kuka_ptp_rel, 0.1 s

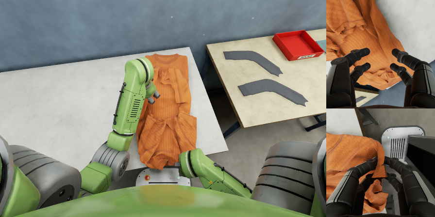R joints -54 -50 20 131 134 122 12, 175 -98 39, 9 0 -100, -100 0 -9, 0, tips 19 -6 148, 18 9 148, -18 9 149, -18 -8 148. L joints -20 -16 52 87 120 141 13, 483 75 161, 26 0 -96, 62 77 17, 44, tips 18 30 146, 18 -30 146, -18 -30 147, -18 30 147. Torso joints 752. Base. Head 0 63. Camera 94 -1 779, 45 0 -89, 0 -100 0

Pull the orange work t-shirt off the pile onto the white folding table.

R: PTP_REL {A1 -3.41, A2 -0.46, A3 -0.60, A4 0.69, A5 -0.06, A6 -0.19, A7 3.51}
R: GRIP(0.5)
L: PTP_REL {A1 0.03, A2 -0.13, A3 0.05, A4 0.12, A5 0.00, A6 0.03, A7 -0.04}
L: GRIP(43.8)
SET_base({forward 7.1, left -0.1, turn_left 0.00})
